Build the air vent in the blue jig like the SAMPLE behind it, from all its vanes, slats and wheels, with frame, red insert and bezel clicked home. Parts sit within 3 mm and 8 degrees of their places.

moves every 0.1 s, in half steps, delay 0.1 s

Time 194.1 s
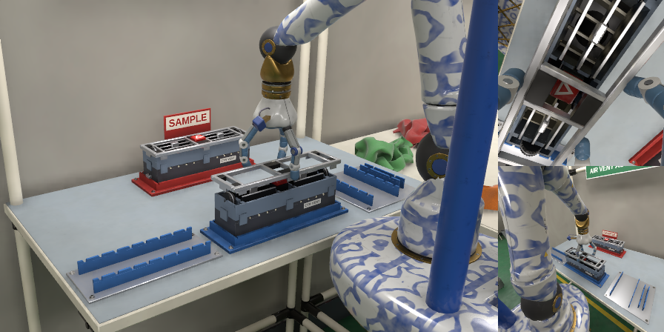C522 R512611528500600500440500580099t500432646i545528647m456527647e569504489

Rt499512501i496491499
R500500500
R502506501497500505500
R507514502496498509500
R505518503
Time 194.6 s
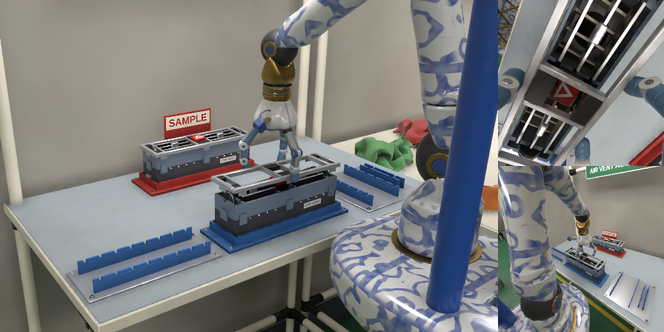C522 R513613528496600499439499579099t500432646i546528646m456527647e569504489

R502516500
R498510499
R497506497i496492500m503492500
R497506497502500500500
R498508499503500497500
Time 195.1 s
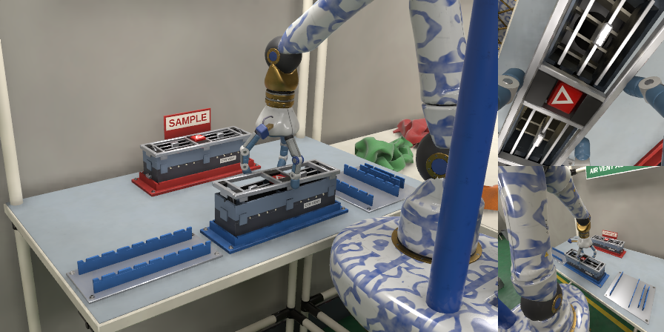C522 R512616528497600500439498579099t500432646i546528647m456527647e568504490

R498510499503500495500
R500510500503500497500
R500508500
R500504498500500500500
hold
